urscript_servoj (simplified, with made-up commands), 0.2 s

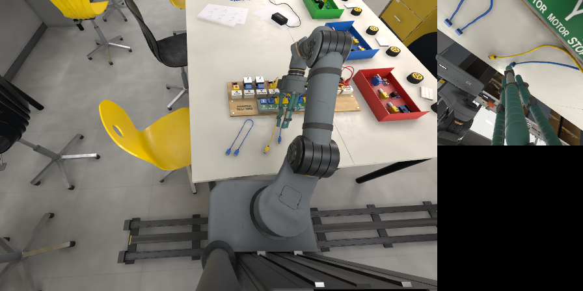R joints 33 -25 55 77 -37 116 -128, 428 -115 65, -71 14 -69, 68 -12 -72, 25. Torso joints 636. Base. Head 0 63. Camera 4 169 699, 45 0 -89, 0 -100 0
servoj([0.5847, -0.4293, 0.9634, 1.3401, -0.6447, 2.0208, -2.2278])
rq_move(205)
set_torso([0.636])
set_base([0.000, 0.000, 0.0000])
set_head([-0.0005, 1.1005])

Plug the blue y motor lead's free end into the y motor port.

servoj([0.5727, -0.4252, 1.0015, 1.3254, -0.6547, 2.0136, -2.2422])
